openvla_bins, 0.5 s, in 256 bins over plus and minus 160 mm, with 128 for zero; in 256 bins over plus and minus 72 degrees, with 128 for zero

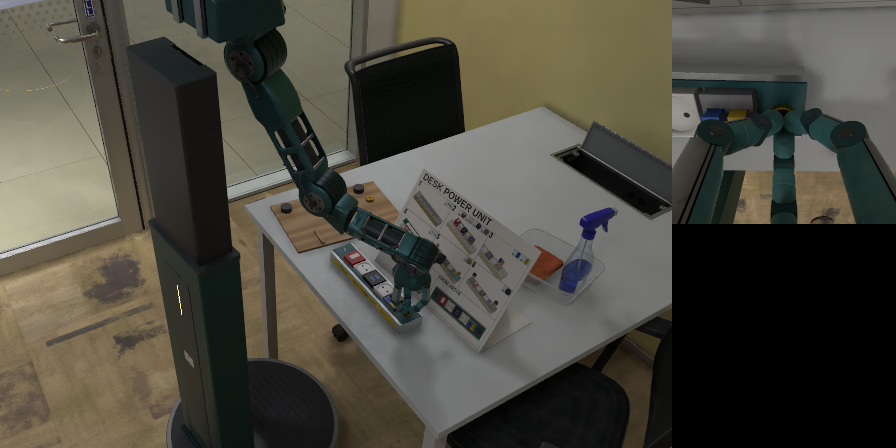R 182 209 1767, -2 79 61, 6 61 -79, 3, tips 0 -10 152, 8 4 153, -9 5 152. Base. Camera 1323, 2 -78 -62

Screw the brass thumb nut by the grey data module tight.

128 128 128 125 211 193 16 128 128 128 130 129 128 128 128 128 128 128 128
